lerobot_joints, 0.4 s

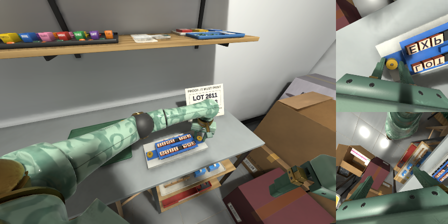R joints 109 55 -80 138 -114 121 -137, 329 -199 1057, -1 0 -100, 0 100 0, 110. L joints 73 5 -68 59 96 -113 95, 572 46 840, 0 1 -100, -17 99 1, 37. Torso joints 298. Base. Head 26 40. Camera 159 37 1343, 69 33 -64, 43 -90 0
{"right_j1.pos": 108.9, "right_j2.pos": 54.6, "right_j3.pos": -79.9, "right_j4.pos": 137.6, "right_j5.pos": -113.7, "right_j6.pos": 121.2, "right_j7.pos": -136.9, "right_grip.pos": 100, "left_j1.pos": 73.2, "left_j2.pos": 5.3, "left_j3.pos": -67.8, "left_j4.pos": 59.5, "left_j5.pos": 95.5, "left_j6.pos": -113.4, "left_j7.pos": 95.5, "left_grip.pos": 34, "t1.pos": 298.0, "forward.pos": 0.0, "left.pos": 0.0, "turn_left.pos": 0.0, "pan.pos": 25.7, "tilt.pos": 40.1}

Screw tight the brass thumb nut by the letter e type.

{"right_j1.pos": 108.9, "right_j2.pos": 54.6, "right_j3.pos": -79.9, "right_j4.pos": 137.6, "right_j5.pos": -113.7, "right_j6.pos": 121.2, "right_j7.pos": -136.8, "right_grip.pos": 100, "left_j1.pos": 73.2, "left_j2.pos": 5.8, "left_j3.pos": -68.0, "left_j4.pos": 60.3, "left_j5.pos": 95.6, "left_j6.pos": -112.9, "left_j7.pos": 106.6, "left_grip.pos": 0, "t1.pos": 298.1, "forward.pos": 0.0, "left.pos": 0.0, "turn_left.pos": 0.0, "pan.pos": 25.6, "tilt.pos": 40.1}
